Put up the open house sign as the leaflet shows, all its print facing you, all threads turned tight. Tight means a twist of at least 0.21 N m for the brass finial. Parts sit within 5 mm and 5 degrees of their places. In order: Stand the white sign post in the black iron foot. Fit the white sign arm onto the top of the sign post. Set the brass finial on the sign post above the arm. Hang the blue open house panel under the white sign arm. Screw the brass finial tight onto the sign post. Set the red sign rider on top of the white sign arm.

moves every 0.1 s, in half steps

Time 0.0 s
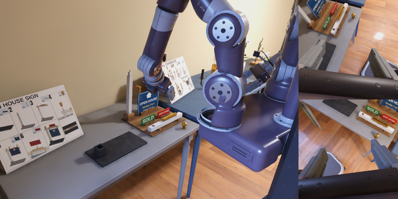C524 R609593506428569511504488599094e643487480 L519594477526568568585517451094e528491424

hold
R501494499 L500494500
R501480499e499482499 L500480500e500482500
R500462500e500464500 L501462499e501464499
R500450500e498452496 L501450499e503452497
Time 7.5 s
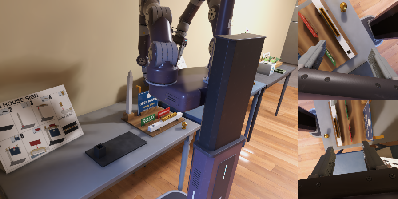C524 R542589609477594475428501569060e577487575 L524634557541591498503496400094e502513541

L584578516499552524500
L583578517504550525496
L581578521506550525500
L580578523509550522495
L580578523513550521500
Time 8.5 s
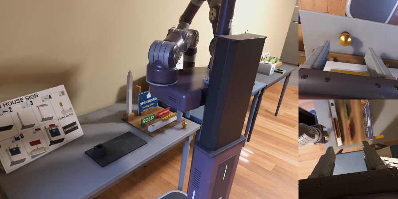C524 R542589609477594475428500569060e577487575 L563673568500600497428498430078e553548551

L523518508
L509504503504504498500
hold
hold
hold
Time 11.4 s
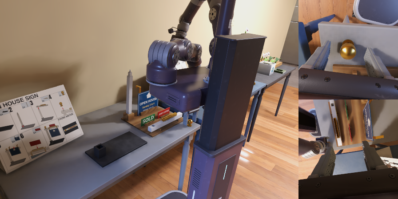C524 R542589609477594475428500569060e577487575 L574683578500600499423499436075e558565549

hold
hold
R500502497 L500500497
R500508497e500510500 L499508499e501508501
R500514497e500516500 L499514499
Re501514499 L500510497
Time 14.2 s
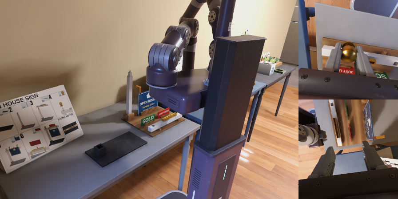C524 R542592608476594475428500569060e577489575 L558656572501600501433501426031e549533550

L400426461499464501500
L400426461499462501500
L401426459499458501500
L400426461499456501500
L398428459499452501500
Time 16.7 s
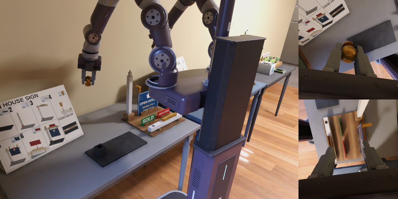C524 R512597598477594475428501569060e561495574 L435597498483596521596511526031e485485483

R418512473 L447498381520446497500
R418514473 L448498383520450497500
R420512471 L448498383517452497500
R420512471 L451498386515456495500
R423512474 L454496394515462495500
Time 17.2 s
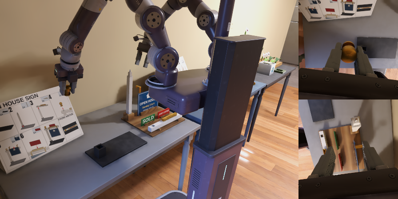C524 R491601591477594475428501569060e548502572 L422597469476593529576499565031e477490467

R433512478 L462496412511470497500
R448508482 L472498433507480498500
R471504490 L488498464503490500500
L498496487
L504494498500498500500
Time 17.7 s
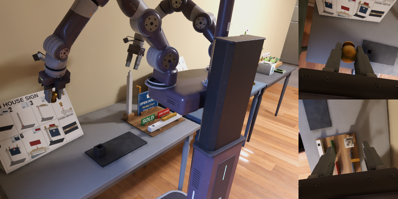C524 R479603587477594475428501569060e541507571 L415597454473591531565493576031e474495458

hold
hold
R501498499
hold
R504498501 L504498501
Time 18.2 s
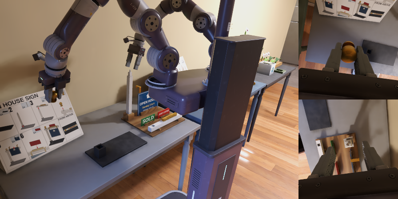C524 R479603587477594475428500569060e541507571 L415597454474591531564493576031e474495458

R506498503
R506498503
hold
L504496498
hold
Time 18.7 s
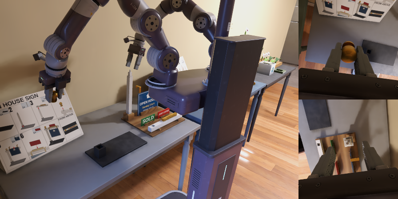C524 R479603587477594475428500569060e541507571 L415597455474591531564493576031e474495459

R500510497
R497530492
R493546488
R490552488
R491552489 L503498500
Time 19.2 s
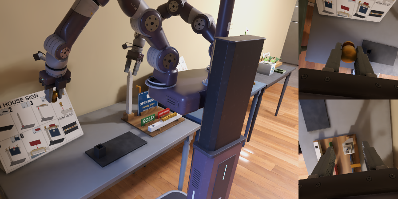C524 R477613585477594475428501569060e538512572 L415597455474591531564493576031e474494459

R491548489
R495536490
hold
hold
hold
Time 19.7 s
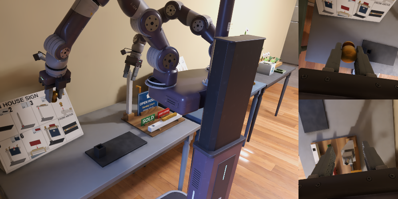C524 R476620583477594475428500569060e534517572 L415597455474591531564493576031e474494459

R503498500500500500460
R503500500500500500460
R501500499500500500460
hold
hold
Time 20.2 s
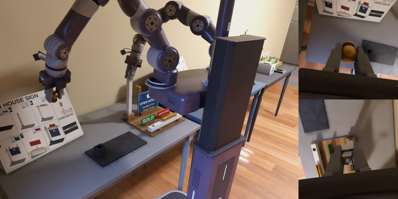C524 R476620583477594475428501569024e534517572 L415597455474591531564493576031e474494459

hold
R503472500
R504442498
R504420498
R502422489
R493438458
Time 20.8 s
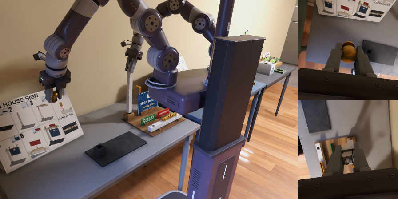C524 R476606583477594475428501569024e538509569 L415597455474591531564493576031e474494458

R482460426
R474480402
R472492392
R474498388499500501500
R474498388
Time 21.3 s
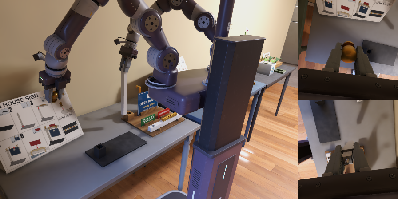C524 R469601558477594476428500569024e537504556 L415597454474591531564493576031e474494459

R472498389
R471498388
R471498388
R471498388
R471496388
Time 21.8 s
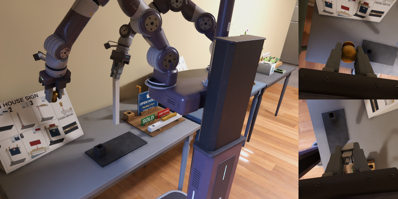C524 R461602529477594475428501569024e532506541 L415597455474591531564493576031e474494459

R472498389
R471496391
R471498391
R471498391500500503500
R473498395
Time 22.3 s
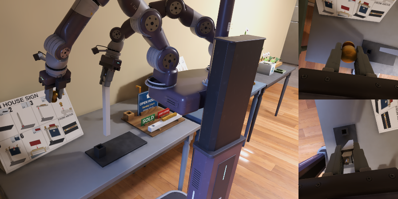C524 R453602500477594476428500569024e528513526 L415597455474591531564493576031e474494459

R477498413
R482498434
R490498464
hold
hold
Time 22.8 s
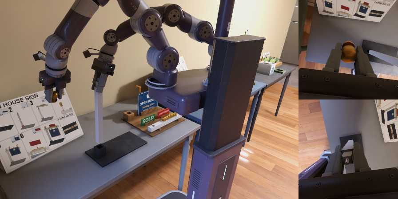C524 R449602486477594476428500569024e525519518 L416597454474591531564493576031e474494459

hold
hold
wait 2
R503498503
hold
hold
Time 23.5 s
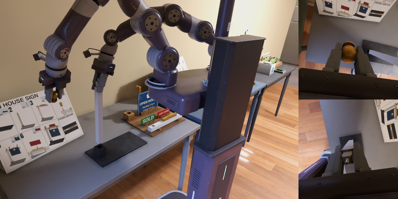C524 R449602486477594476428500569024e525519518 L416597454474591531564493576031e474494459

hold
R504514498
R506528497499500499500
R506528497
R504518498
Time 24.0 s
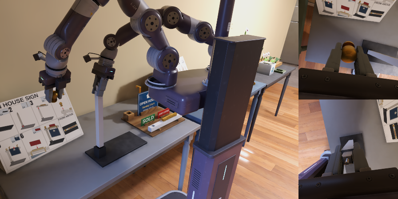C524 R450607486477594475428501569024e524521518 L415597454474591531564493576031e474494459

R503518500
R503524500
R503534500
R504540501
R504540501
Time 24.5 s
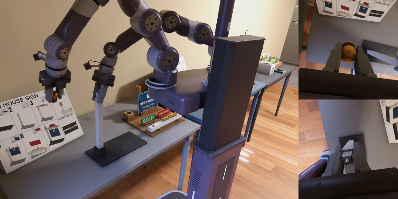C524 R450616485477594475428501569024e523526517 L416597454474591531564493576031e474494459

R503534500
R503524500
R503514500
R503506500
R504504501
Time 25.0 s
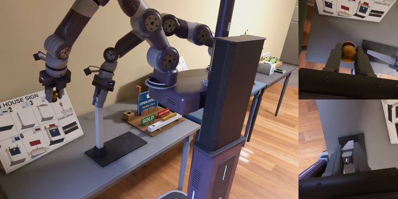C524 R450620485477594475428501569024e521529517 L416597454474591531564493576031e474494459

hold
hold
R501506501500498500536
R503504500
R503500500499500501500
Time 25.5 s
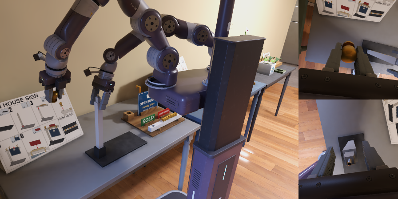C524 R450621485477594475427501568060e521530517 L415597454474591531564493576031e474494459

R504496501
hold
hold
R506496505
R522486521
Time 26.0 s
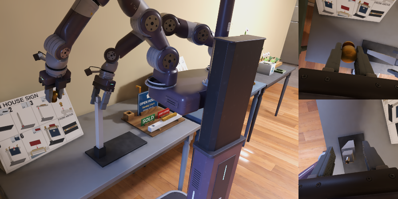C524 R450621486477594475427501569060e521529517 L415597454474591531564493576031e474494459

R542478542
R564482563
R577496575
R582520577499500499500
R579542574497500500500
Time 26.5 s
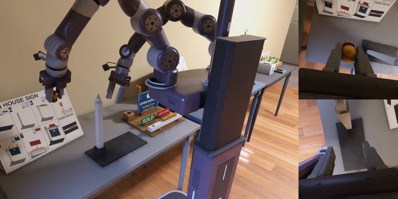C524 R467620503476594474428501569060e528515526 L416597455474591531564493576031e474494459

R576556571
R574558570499500501500
R574558570
R576558571499500501500
R576558571499500501500
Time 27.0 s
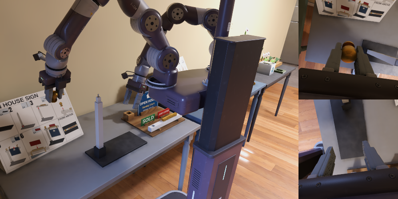C524 R486635521474593472428501569060e533518537 L416597454474591531564493576031e474494459

R576560568499498501500
R576560568499498501500
R574560570
R574558570500500503500
R576558571
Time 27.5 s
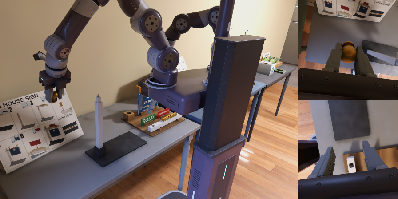C524 R505651540473592471427500569060e543530550 L415597454474591531564493576031e474494459

R576558571
R574558570499500501500e519546562
R573558568e519546567 Le500500500
R569556567e522546567 Le500498500
R558546558500502500500e518540560
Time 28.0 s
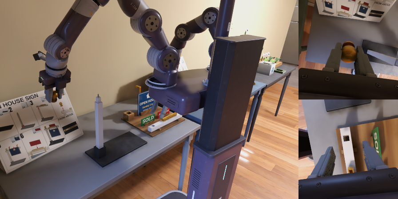C524 R523665557471591469428501569060e550543566 L415597455474591531564493576031e474494459

R545534542
R528518523
R512506508
hold
hold
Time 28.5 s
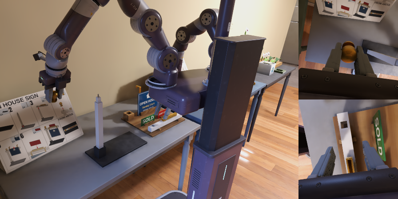C524 R527669561471591469428501569060e553547572 L415597454474591531564493576031e474495458

R497516494
R493534488
R491544483
R491542483501500501500
R491540483
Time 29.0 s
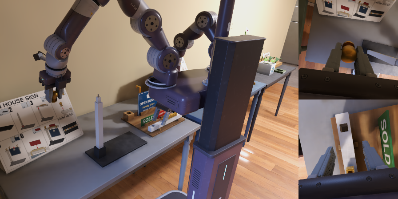C524 R525678557471591470428500569060e550555570 L415597455474591531564493576031e474495459

R493536488
R496522493
hold
hold
R503498500500500500460
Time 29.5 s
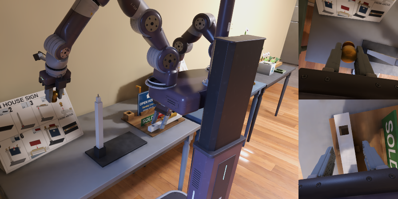C524 R524682556471591470428500569060e549560568 L416597455474591531564493576031e474495459

R501498499500500500460
R501500499500500500460
R500502500500500500472
hold
hold
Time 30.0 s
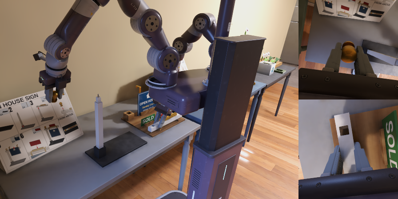C524 R524682556472591470428501569028e549560569 L416597454474591531564493576031e474495459

R500474500
R500446497
R494424489
R487416476
R469414463
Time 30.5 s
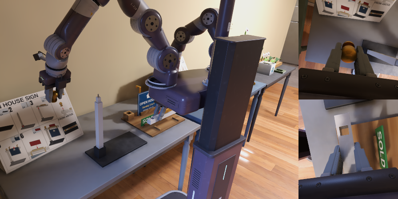C524 R522666553471591470428500570028e550546565 L416597455474591531564493576031e474495459

R459416450
R453418445
R451418444
R451416444
R451416444497498500500
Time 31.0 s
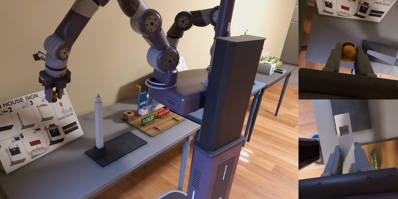C524 R508645540471591471428500570028e546527552 L415597454474591531564493576031e474494459

R451418444
R451418444
R451418444
R453418445
R453418445
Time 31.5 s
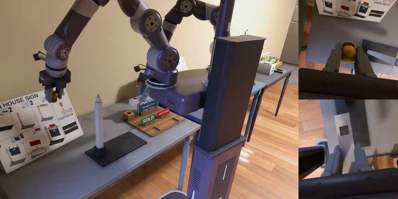C524 R495625525471591470428500569028e543510542 L415597454474591531564493576031e474494459

R453418445
R452418446
R452420446
R450424445
R449430444
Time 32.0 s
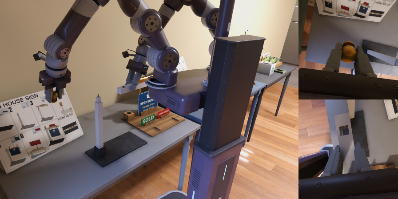C524 R481605511472591470428501569028e543498534 L416597454474591531564493576031e474494459

R444444442
R441460440
R440476438
R441488440
R450494448
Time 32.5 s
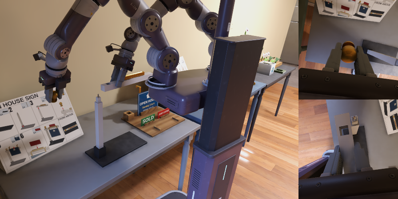C524 R466598494472591469427501569028e538501526 L415597454474591531564493576031e474494459

R462496459
R481498477
R494498492
hold
hold
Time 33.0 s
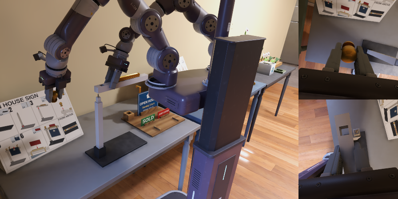C524 R462598490471591469427501569028e535505523 L416597455474591531564493576031e474494459

R493506510
R484514518503502500500
R479518522
R482516519503502500500
R491520513
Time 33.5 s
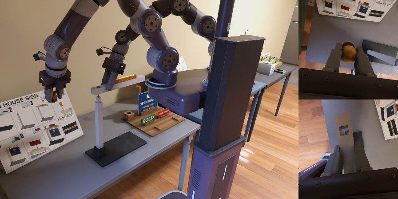C524 R457602494471591470428500570028e531508524 L415597454474591531564493576031e474494459

R497522506
R504522501
R503518500
R503522500
R503526500
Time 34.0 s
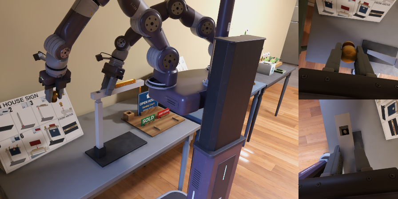C524 R457609494471591471428500570028e529512524 L416597454474591531564493576031e474494459

R504528501
R504524501
R504514501
hold
hold
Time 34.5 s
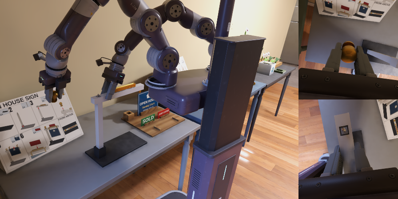C524 R457613494471591470428500570028e527515523 L416597454474591531564493576031e474494459

R503500503500500500532 L516498515497498497500
L532498530496496493500
R503498503 L542496540494492492500
R506492503 L545496542493488488500
R513470509 L550498544491486486500
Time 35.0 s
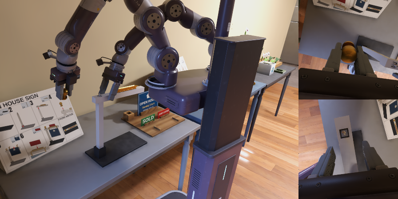C524 R457612494471591470428500570060e527514523 L424597463479595524558492581031e478490464

R522448521 L551500545490484485500
R530436539 L551498545488482483500
R536438558 L552496546488482481500
R538460582 L558498552487482482500
R539484599 L564498557485480481500
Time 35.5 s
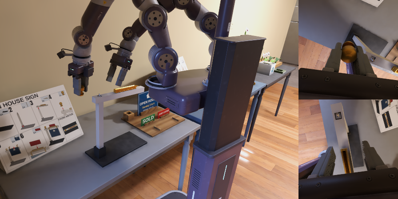C524 R465599509470591470428499570060e536502531 L438597475491599510543495590031e484485475

R537498609 L567498560484484482500
R536500611 L564496560484490485500
R539502611 L557498553490500490500
R540504609 L544498541496506493500
R539512608 L526498522
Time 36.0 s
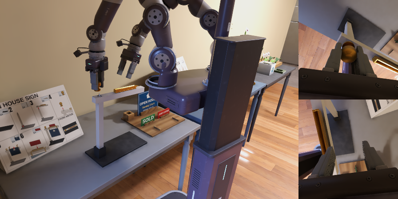C524 R474599537470591470428500570060e541498545 L451597488500600499540500591031e490483484

R535520606501500499503
R535530606 L503498500
R534538604
R536544602500500497500
R536546602
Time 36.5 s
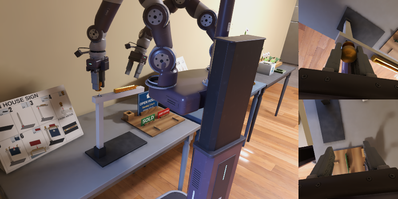C524 R482609564472591469428501570063e542502560 L451597489501600500540500592031e490483484

R534548601
R534548598500500500503
R534548601500500497500
R534548601
R533546599
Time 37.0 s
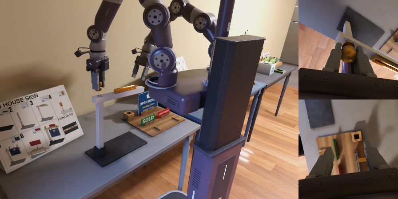C524 R490621590473591468428503569066e542514578 L451597489501600500540500592031e490483484

R533544594500500500500
R528536578
R523528560501500499503
R512514534
R506504511
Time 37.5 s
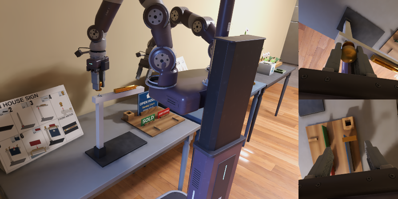C524 R495628605473591467428504569069e544524589 L452597489501600500540500592031e490483484

hold
hold
hold
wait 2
R496518493 L508508497499498501500
R488536486499500501500 L514516494497494503500
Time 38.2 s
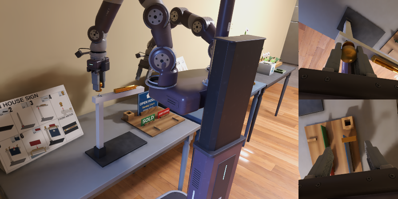C524 R495631604474591468428504569069e544525589 L452599488500600499539500592031e490483484

R484546482 L511518494
R482544484 L506514497
R484542485 L503514497
R488538486500502500460 L504512498
R494524492500502500460 L503510497
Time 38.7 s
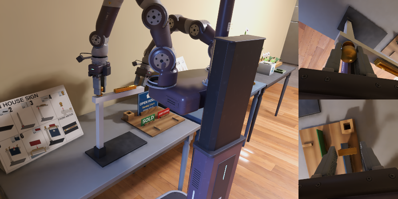C524 R490642600473591467428504570037e539534589 L453603488499600499538501593031e487484485

R498508496500500503460 L501508499
R501502499500500503490
R500502500500500500490
R500502500500500500490
hold
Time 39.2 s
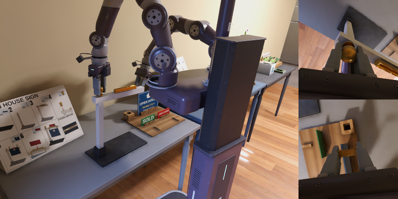C524 R490642600473590467428504570035e538535589 L453603488499600499538501593031e486485485

hold
hold
L503506497499546501500
L503506497497592500500
L503506497499614499500
L501504499497618497500
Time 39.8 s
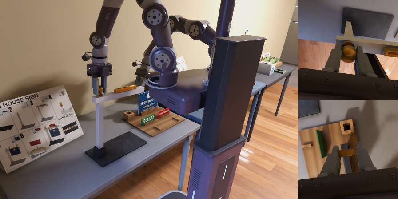C524 R490642600473590467428504570035e538535589 L453603487499600499578502562031e486485484

L501504499497618497500
L501504499499618499500
L501504499499618499500
L501504499499618499500
L501504499499616499500
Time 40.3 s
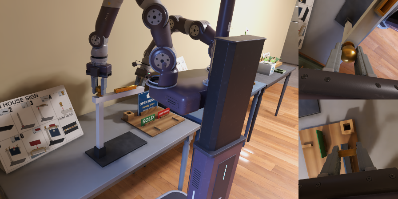C524 R490642600473590467428504570035e538535589 L452603487499600499593501463031e486485484

L503504500499616499500
L503504500499618499500
L503504500499618499500
L503504500499618499500
L503504500499616499500
